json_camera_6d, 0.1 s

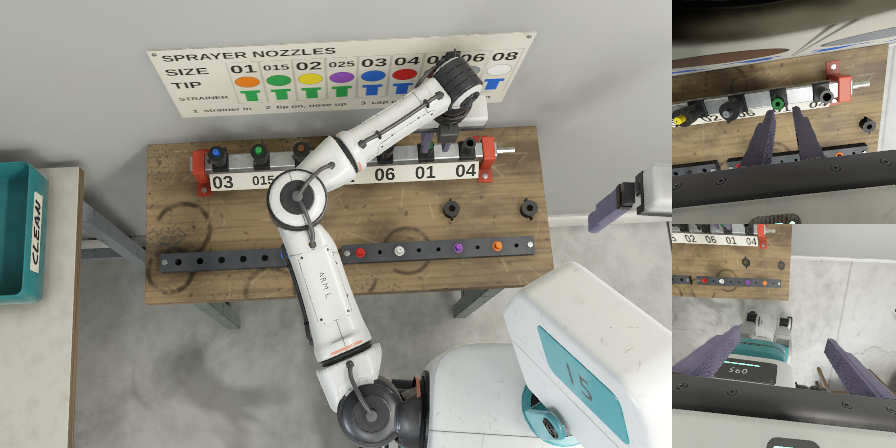R 402 1 930, 1 25 97, 100 6 -2, 128. L 183 -147 1341, 1 25 97, 100 -5 1, 26. Base. Camera 1399, -1 -25 -97
{"right": {"position": [0.402, 0.001, 0.930], "rotation": [0.061, -0.967, 0.248, 0.998, 0.057, -0.024], "gripper": 0.128}, "left": {"position": [0.183, -0.147, 1.341], "rotation": [-0.053, -0.967, 0.250, 0.999, -0.053, 0.007], "gripper": 0.026}, "base": [0.000, 0.000, 0.000]}

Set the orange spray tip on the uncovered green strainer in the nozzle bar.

{"right": {"position": [0.403, 0.001, 0.930], "rotation": [0.061, -0.967, 0.248, 0.998, 0.057, -0.023], "gripper": 0.128}, "left": {"position": [0.208, -0.118, 1.326], "rotation": [-0.070, -0.966, 0.250, 0.997, -0.070, 0.011], "gripper": 0.026}, "base": [0.000, 0.000, 0.000]}
